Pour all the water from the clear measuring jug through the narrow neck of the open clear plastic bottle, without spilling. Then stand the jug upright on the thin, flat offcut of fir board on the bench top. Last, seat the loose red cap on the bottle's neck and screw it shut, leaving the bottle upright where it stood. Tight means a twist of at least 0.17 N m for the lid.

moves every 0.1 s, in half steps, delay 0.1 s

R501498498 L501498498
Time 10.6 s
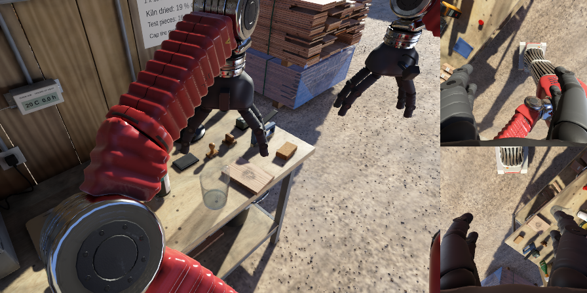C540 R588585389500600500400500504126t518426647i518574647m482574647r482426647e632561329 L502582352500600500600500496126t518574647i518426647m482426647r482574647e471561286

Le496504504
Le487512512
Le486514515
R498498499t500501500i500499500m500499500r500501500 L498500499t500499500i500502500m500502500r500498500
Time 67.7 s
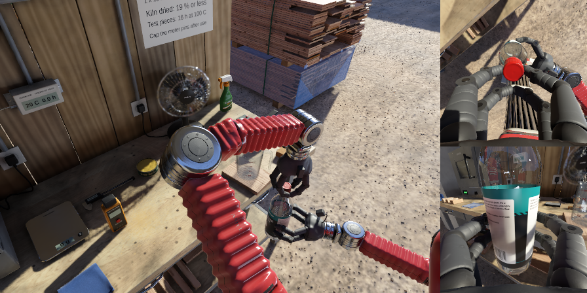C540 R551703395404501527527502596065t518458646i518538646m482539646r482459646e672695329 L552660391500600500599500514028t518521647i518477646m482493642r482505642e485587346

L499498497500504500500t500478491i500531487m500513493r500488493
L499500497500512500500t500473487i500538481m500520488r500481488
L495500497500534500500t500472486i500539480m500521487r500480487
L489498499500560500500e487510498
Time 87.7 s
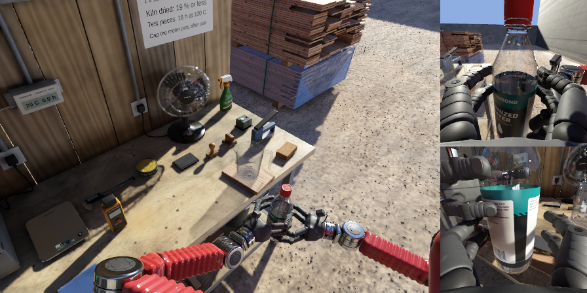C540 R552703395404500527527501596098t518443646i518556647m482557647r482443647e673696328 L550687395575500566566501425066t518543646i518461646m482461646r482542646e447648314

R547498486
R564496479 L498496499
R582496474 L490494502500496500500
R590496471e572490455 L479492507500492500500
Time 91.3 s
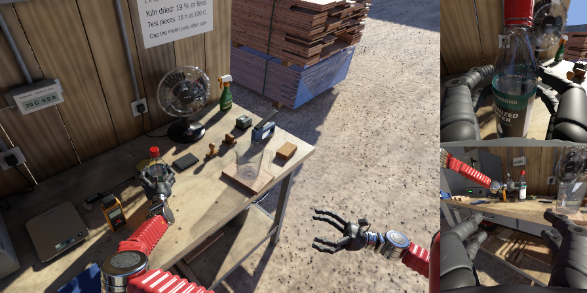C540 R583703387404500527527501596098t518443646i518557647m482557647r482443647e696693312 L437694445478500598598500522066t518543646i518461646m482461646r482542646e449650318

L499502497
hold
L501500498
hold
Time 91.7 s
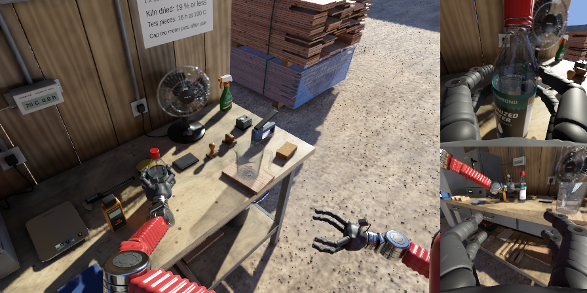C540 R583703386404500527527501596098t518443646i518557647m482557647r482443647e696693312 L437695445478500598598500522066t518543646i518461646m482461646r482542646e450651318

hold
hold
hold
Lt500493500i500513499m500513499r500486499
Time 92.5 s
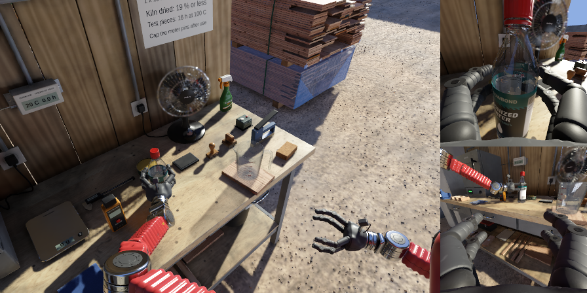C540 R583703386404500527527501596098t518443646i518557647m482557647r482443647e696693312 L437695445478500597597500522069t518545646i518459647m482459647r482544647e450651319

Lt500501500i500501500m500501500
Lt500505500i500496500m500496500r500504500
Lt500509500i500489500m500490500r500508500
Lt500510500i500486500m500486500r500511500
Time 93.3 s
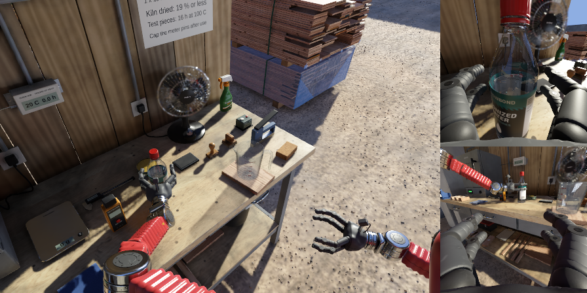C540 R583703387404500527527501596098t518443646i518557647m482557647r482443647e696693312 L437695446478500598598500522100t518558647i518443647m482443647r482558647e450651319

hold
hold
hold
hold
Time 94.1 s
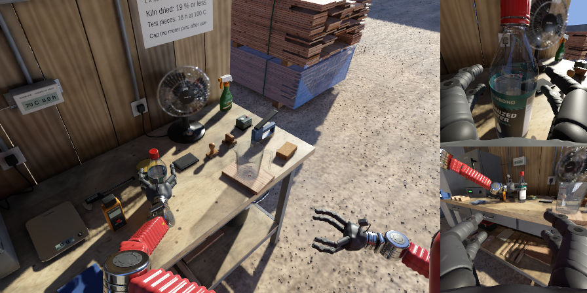C540 R583703387404500527527501596098t518443646i518557647m482557647r482443647e696693312 L438695445478500598598500522100t518558647i518442647m482442647r482558647e449650318

L511490452
L513482437
L514472431
L516460428501500498500
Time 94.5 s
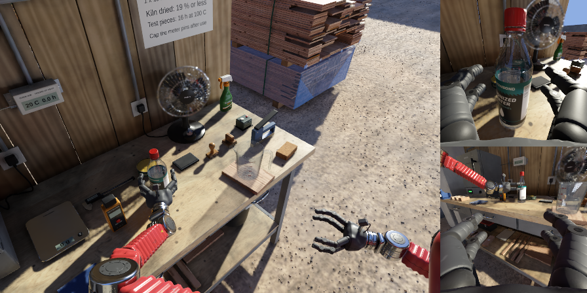C540 R583703387404500527527501596098t518443646i518557647m482557647r482443647e696693312 L440693435478500597597500522100t518558647i518442647m482442647r482558647e445646310

L516448428
L514444436
L513446448
L508456462
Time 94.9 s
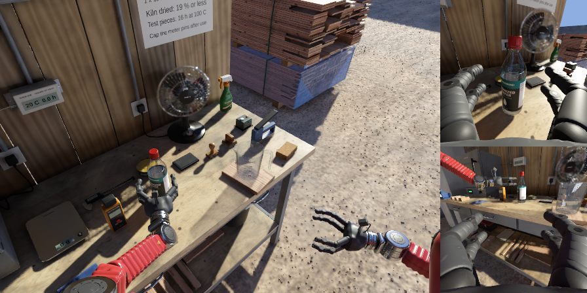C540 R583703386404500527527501596098t518443646i518557647m482557647r482443647e696693312 L443683420477500597597499523100t518558647i518442647m482442647r482558647e440637296

L505472476
L503486490
L499494497
hold
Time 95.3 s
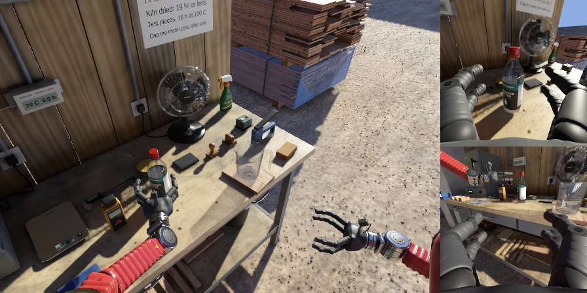C540 R583703386404500527527501596098t518443646i518557647m482557647r482443647e696693312 L444677414478500597597499522100t518558647i518442647m482442647r482558647e438633290

hold
L501498498
hold
hold
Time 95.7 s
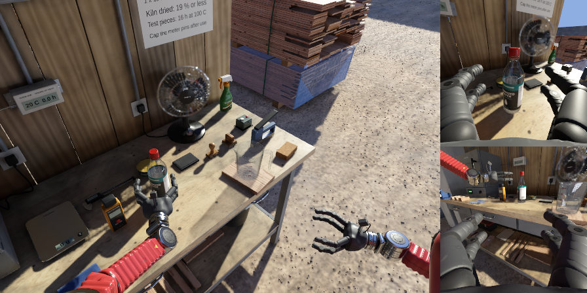C540 R583703386404500527527501596098t518443646i518557647m482557647r482443647e696693312 L444677414478500597597499522100t518558647i518442647m482442647r482558647e438633290

hold
hold
hold
hold
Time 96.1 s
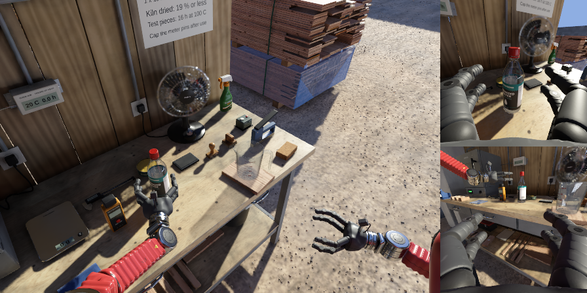C540 R583703386404500527527501596098t518443646i518557647m482557647r482443647e696693312 L444677414478500597597499522100t518558647i518442647m482442647r482558647e438633290

hold
hold
hold
hold
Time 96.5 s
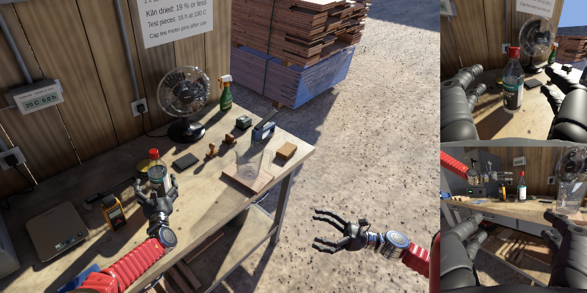C540 R583703386404500527527501596098t518443646i518557647m482557647r482443647e696693312 L444677414478500597597499522100t518558647i518442647m482442647r482558647e438633290

hold
hold
hold
hold
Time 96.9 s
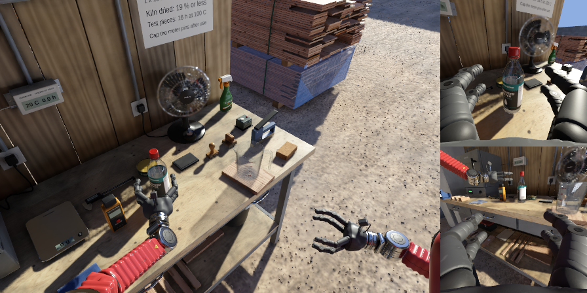C540 R583703386404500527527501596098t518443646i518557647m482557647r482443647e696693312 L444677414478500597597499522100t518558647i518442647m482442647r482558647e438633290

done
